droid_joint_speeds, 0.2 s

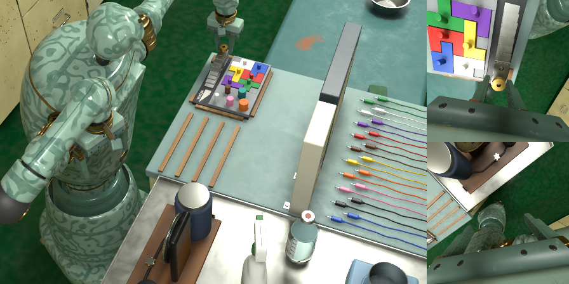R joints 171 66 -97 121 -112 165 -166, 296 -299 266, 0 0 -100, -37 -93 0, 110. L joints 117 97 -80 132 -128 137 73, 344 416 67, 0 1 -100, -100 3 0, 35. Torso joints 186. Base. Camera 830 -1051 1359, -22 62 -75, 93 35 2

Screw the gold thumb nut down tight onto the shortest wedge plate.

[-0.01, 0.00, 0.00, 0.00, 0.00, -0.01, 0.01, 0.00, -0.02, -0.02, 0.00, -0.02, 0.00, 0.00, 2.03, 0.68, 0.002, 0.000, 0.000, 0.00]
